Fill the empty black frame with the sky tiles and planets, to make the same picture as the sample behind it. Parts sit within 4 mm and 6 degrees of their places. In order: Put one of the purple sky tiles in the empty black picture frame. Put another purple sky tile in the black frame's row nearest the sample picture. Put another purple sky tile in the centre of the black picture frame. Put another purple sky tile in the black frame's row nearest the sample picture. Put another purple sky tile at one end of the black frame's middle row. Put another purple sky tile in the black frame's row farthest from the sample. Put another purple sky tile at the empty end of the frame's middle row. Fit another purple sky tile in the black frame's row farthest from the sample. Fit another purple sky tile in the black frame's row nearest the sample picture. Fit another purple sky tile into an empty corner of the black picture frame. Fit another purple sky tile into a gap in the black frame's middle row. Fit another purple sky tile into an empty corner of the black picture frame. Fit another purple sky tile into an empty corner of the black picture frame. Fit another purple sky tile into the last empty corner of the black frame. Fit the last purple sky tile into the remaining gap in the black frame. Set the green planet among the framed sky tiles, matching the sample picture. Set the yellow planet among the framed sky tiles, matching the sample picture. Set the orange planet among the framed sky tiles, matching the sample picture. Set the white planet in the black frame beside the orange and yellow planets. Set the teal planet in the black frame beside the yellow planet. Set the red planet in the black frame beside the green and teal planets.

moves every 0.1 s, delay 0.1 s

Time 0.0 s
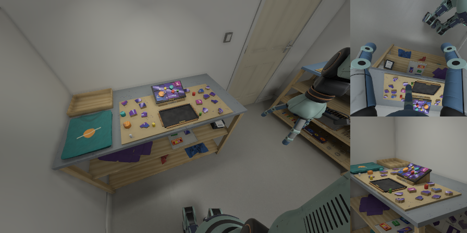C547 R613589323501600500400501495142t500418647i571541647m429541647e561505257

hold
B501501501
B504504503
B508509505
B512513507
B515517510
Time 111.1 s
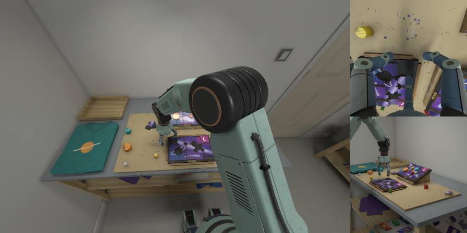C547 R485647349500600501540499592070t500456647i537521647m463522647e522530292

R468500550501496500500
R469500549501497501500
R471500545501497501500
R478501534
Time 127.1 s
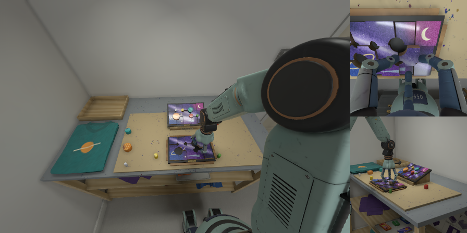C547 R537646331500600501589500454045t500469646i527517647m476513645e547514279

hold
hold
R500502499501499499500
R500504499501498498500
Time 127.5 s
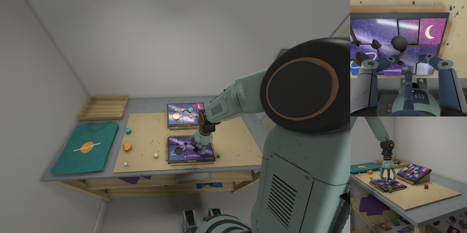C547 R537646331500600501589500454045t500469646i527517647m476513645e546514279

R500507499
R500509500
R500510500
R500508500
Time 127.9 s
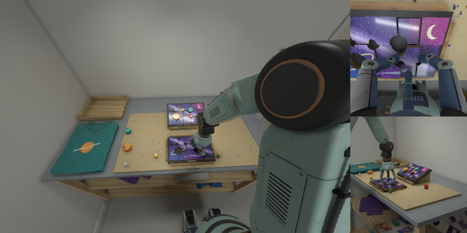C547 R537649330502600502589499455045t500469646i527517647m476513645e546515281

R500505500
R500503500
R500502500
R500502500
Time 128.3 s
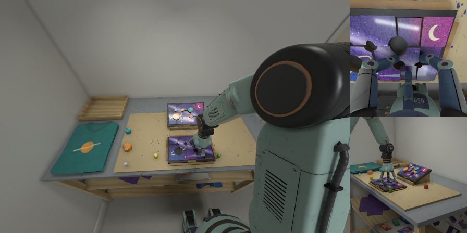C547 R537651330502600502589499455045t500469646i527517647m476513645e545517282

hold
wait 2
Rt500501500i499497499
Rt500499500i499500500
Rt500498500i502501500m498501500
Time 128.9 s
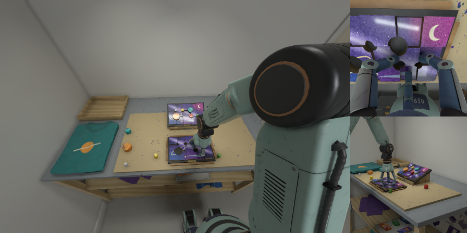C547 R537652330502600502589499455045t500469647i528517647m476513645e545517283

Rt500496500i504502500m496502500
Rt500496500i504502500m495503500
Rt500497500m495503501
Ri501500500m496503501
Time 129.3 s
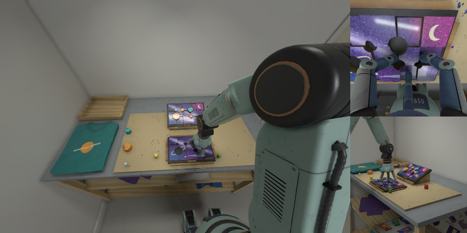C547 R537652330502600502589499455052t500465647i530519647m473515645e545517283

Rm497502501
R500497500
R500492500m498501500
R504488498500502500500t500503499i496497499m503498499
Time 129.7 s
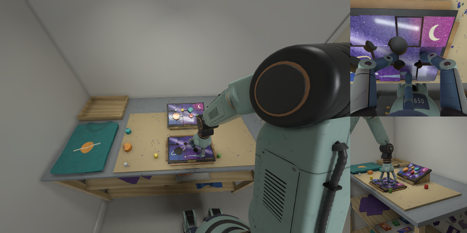C547 R537651330502600502589499455056t500463647i532519647m470518646e545517282

R511487496500506500500t500504499i495497499m505497499
R522490493500513500500t500505500i496497500m504498500
R535495488500520501500i497498501m503498501
R544499485500524501500t500509501i497498501m503499501
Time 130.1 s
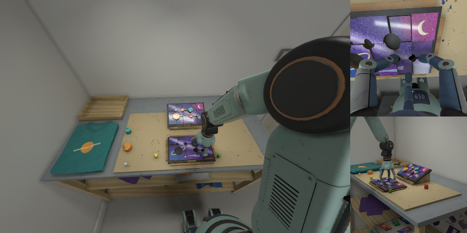C547 R542646329502600502585500447048t500467646i528516646m473516646e548513278

R546500484499525501500t500504500i496497500m504498500
R539500486499522500500t500505500i495497500m504498500
R528500491499516500500t500505500i495497500m504497500
R515500495500509500500i495497500m504498500
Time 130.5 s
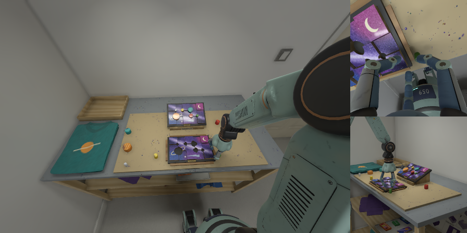C547 R560646322500600501561501421039t500473647i524514647m476514646e555511274

R506500498m504498500
Rt500503499i494497498m505497499
Rt500501500i499500500m502499500
hold
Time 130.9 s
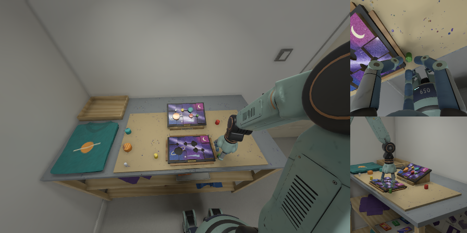C547 R564646321500600501554501416028t500478647i519511647m481511646e556511273

R500502500
R500505500499499500500i501500500
R500509501
R500512501
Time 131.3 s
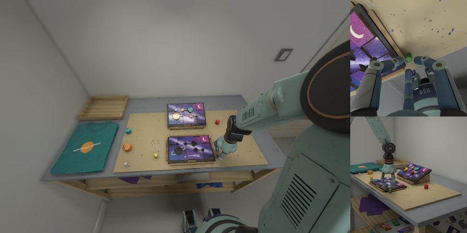C547 R564647321500600500555500416027t500479647i519511647m481511646e556512274

R500511500t500503499i497498499m503498499
R500507500t500504498i495497498m504497498
R500504500t500505500i496498500m504498500
Ri497499501
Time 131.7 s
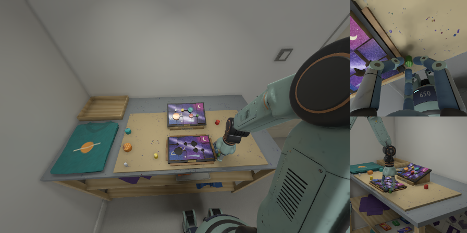C547 R564651321500600500555500416023t500481646i517510646m483510646e557514278

Ri498499501m502499501
Rt500504500i496498500m503498500
Rt500504500i496497500m504498500
Rt500501500i499499500m501500500
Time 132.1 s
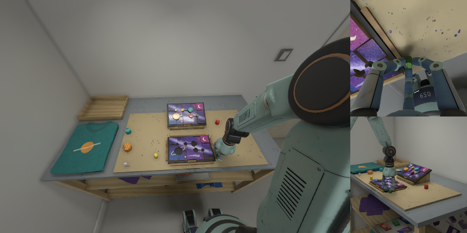C547 R564652321500600500555500416016t500484647i514508647m486508646e557514279

Rt500503498i496497497m504498498
hold
R500497500t500503498
R500491500i496498498m503498498
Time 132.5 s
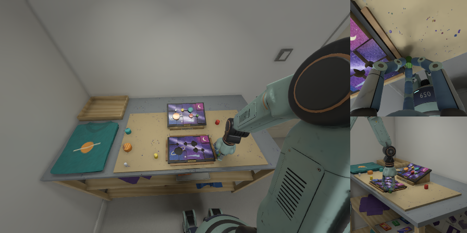C547 R564652321500600500555500416014t500485646i513508646m487508646e557514279

R499485500500497500500
R497480501500491500500
R494482503500482500500
R491490504500471500500
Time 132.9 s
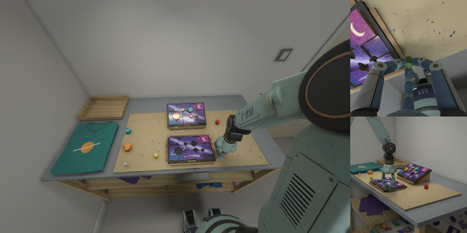C547 R563646321500600500560500420015t500485646i513508646m487508646e556511273

R488496505500463500500
R487499505500460500500
R487500505500460500500
R487500506500459500500
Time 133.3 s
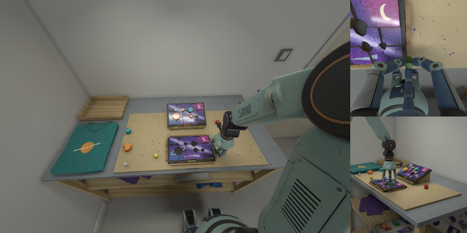C547 R559643323500600500591500459015t500485646i513508646m487508646e554510272

R487500506500459501500
R487500505500458501500
R486500505500458500500
R486500505500458500500
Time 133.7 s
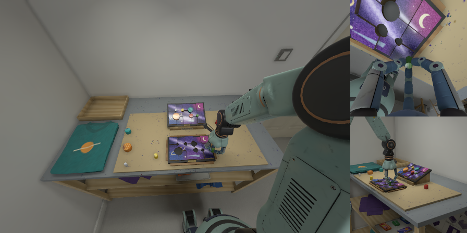C547 R553643325500600500598500520015t500485646i513508646m487508646e552511273

R487500505500459501500
R487500506500459501500
R487500506500460500500
R488500505500461500500
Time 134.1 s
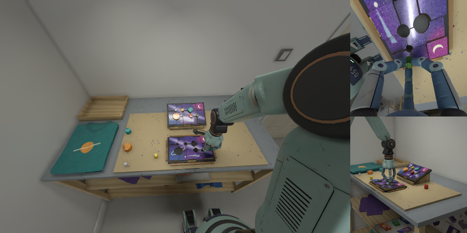C547 R547643328500600500567500574015t500485646i513508646m487508646e550512275

R490501504500467500500
R493502502500477500500
R496502501500488501500
R498501501500495501500
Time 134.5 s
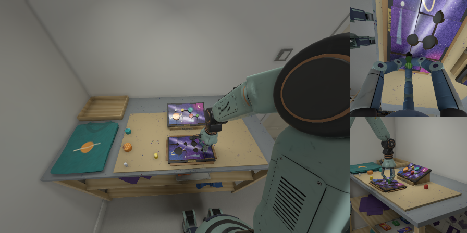C547 R543643330500600500525500597015t500485646i513508646m487508646e549513276

hold
hold
R500503500500501497500
R499505500500501495500
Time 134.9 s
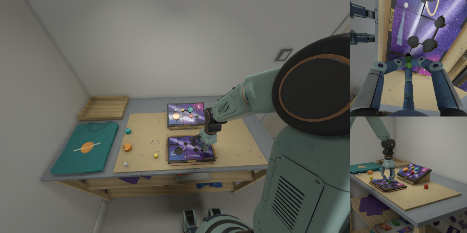C547 R542643330500600500521500598015t500485646i513508646m487508646e549513277

R499508500
R500510500
R500509500
R500507500
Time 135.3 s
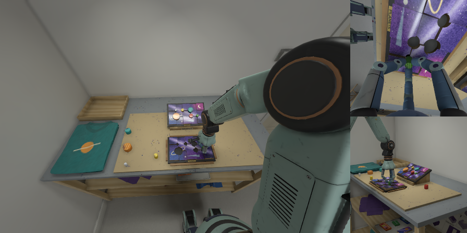C547 R542647330504600500522499598015t500485646i513508646m487508646e547514279

R500505499
R500503500
R500502500
R500502500
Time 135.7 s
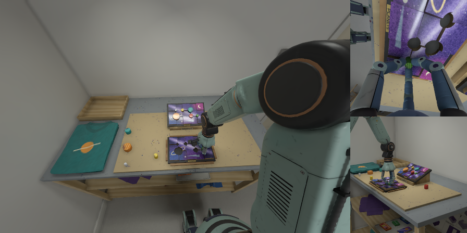C547 R542649330504600500522499598015t500485646i513508646m487508646e547515281

hold
hold
hold
Rt500501499i498499499m502499499
Rt500501500i499500500m501500500
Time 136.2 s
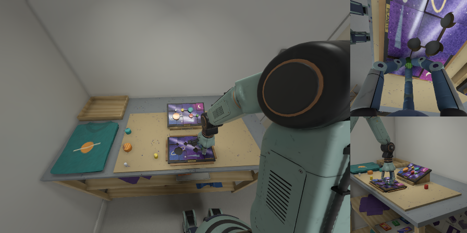C547 R542650330504600500522499598015t500485646i513508646m487508646e547516281

Rt500498500i502501500m498501500
Rt500498500i502501500
hold
Rt500499500
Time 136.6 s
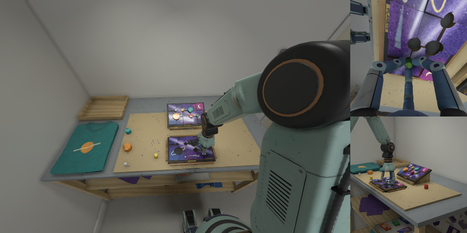C547 R542650330504600500522499598018t500483646i515509646m485509646e547516281

R500497500t500499500
R500492500t500499500i501501500m499500500
R496488499t500497500i502501500m498501500
R488488498
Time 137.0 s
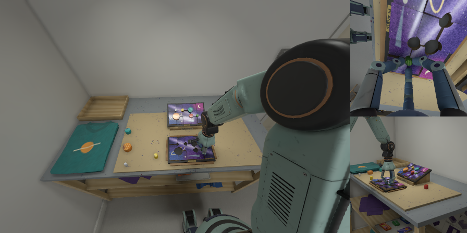C547 R542647330504600500522499598020t500482646i516509646m484509646e547515280

R474491497500501500500t500496500i504502500m496502500
R460496496500502500500
R450499494500503501500t500497500i503502500m497502500
R444500493500503502500
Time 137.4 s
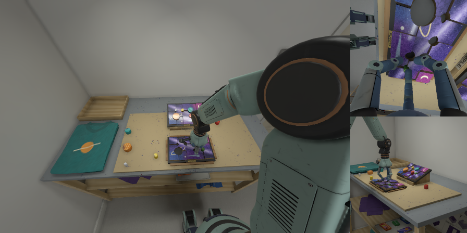C547 R529644328504600500524499597028t500478646i519511646m481511646e544513277

R442500492500503502500
R442500493500503501500
R443501493500504501500
R443501493500504502500
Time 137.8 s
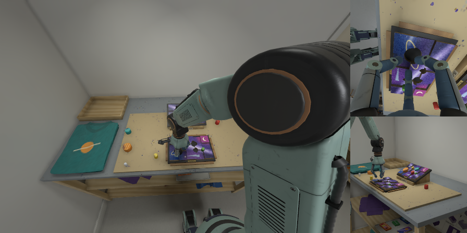C547 R504644325503600501528499596031t500477646i520512646m480512646e534515278

R444501492500503502500
R446503493500503502500
R454504494500503502500
R469505496
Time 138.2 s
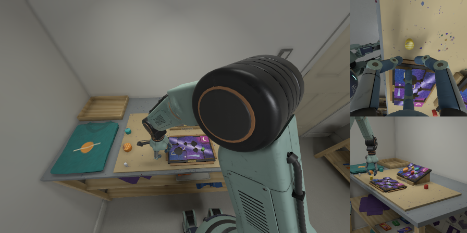C547 R480645322501600501533499594031t500477646i520512646m480512646e523520279

R483504498
hold
R499500500
hold
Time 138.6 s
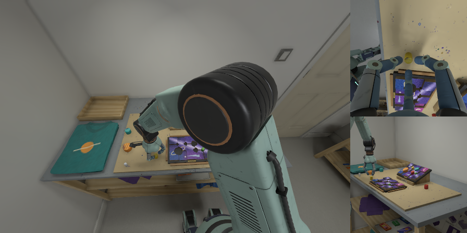C547 R473646321501600501534499594031t500477646i520512646m480512646e518522280

hold
R501503500
R501507500
R501510500
R500512500
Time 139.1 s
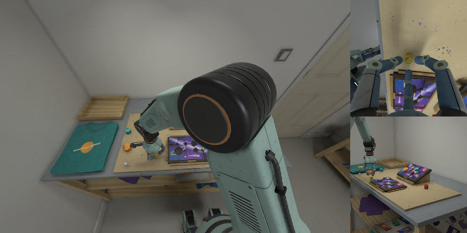C547 R473647321500600501534499594031t500477646i520512646m480512646e518523280

R500509500t500503499i496498499m503498499
R500506500t500504500i496498500m503498500
Rt500501500i499499500m501500500
Rt500502500i497498499m503499499
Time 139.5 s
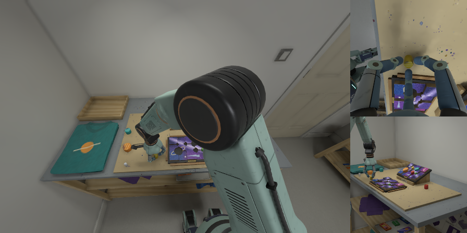C547 R473651321500600501534499594026t500479646i518511646m481511646e516525282

Rt500504501i497498501m503498501
Rt500504501
Rt500504501i497498501
Rt500501500i496498500m504498500
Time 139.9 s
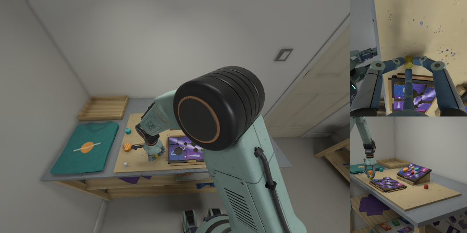C547 R473651321500600501534499594021t500482647i516509647m484509647e516525282

Rt500504498i495497497m505498497
R501499500500498500500
R505494502500494500500
R511488505500488500500
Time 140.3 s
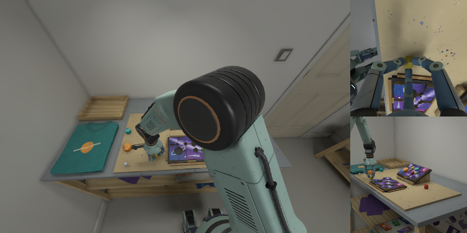C547 R473651321500600501533499594018t500483647i515508647m485509646e516525282

R521483509500477500500m503498499
R529481513500467500500
R533486515500462500500
R535493516500460500500
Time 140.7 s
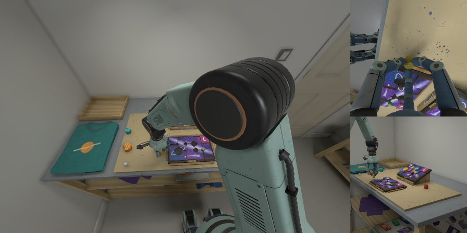C547 R482645325500600501501499600018t500483647i515509646m484509646e523520280

R536497515500459500500
R536499515500458499500
R536500516500458499500
R536501516500459499500
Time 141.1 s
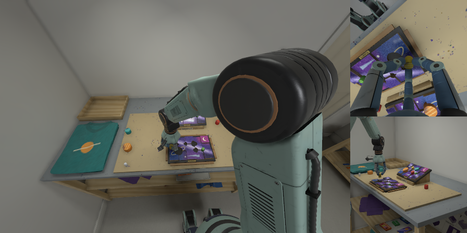C547 R497642332499600501444499583018t500483647i514509646m484509646e531518280

R534501515500461499500
R531501514500464499500
R524501510500472500500
R516502506500482500500
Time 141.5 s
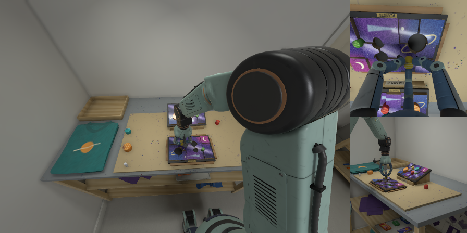C547 R512643338500600500408500538018t500483647i514509646m484509646e537518283

R507501503500491499500
hold
hold
R500500500501500500500
